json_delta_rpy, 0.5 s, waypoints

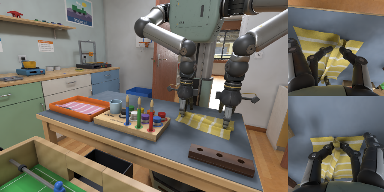R 389 112 20, -2 1 -100, -99 -15 2, 1, tips 0 -10 146, 23 77 145, 0 8 148, -23 87 141. L 405 303 34, -2 0 -100, 99 17 -2, 16, tips 0 18 145, 23 -100 132, 0 -16 147, -23 -102 129. Base. Camera 1081 367 318, -77 -56 -29, -60 80 2

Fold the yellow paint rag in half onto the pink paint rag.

{"right": {"position": {"x": 0.1, "y": 0.0, "z": -0.9}, "thumb": {"thumb_x": 0.0, "thumb_y": 18.5, "thumb_z": -8.7}, "index": {"index_x": 0.0, "index_y": 0.2, "index_z": 0.3}, "middle": {"middle_x": 0.0, "middle_y": -28.4, "middle_z": -15.7}, "ring": {"ring_x": 0.0, "ring_y": -0.1, "ring_z": 0.1}}, "left": {"position": {"x": 0.0, "y": 1.2, "z": -10.5}, "grip": 0.14, "thumb": {"thumb_x": 0.0, "thumb_y": 0.7, "thumb_z": -0.2}, "index": {"index_x": 0.0, "index_y": -3.4, "index_z": -3.2}, "middle": {"middle_x": 0.0, "middle_y": -0.2, "middle_z": -0.4}, "ring": {"ring_x": 0.0, "ring_y": -0.8, "ring_z": -0.8}}}
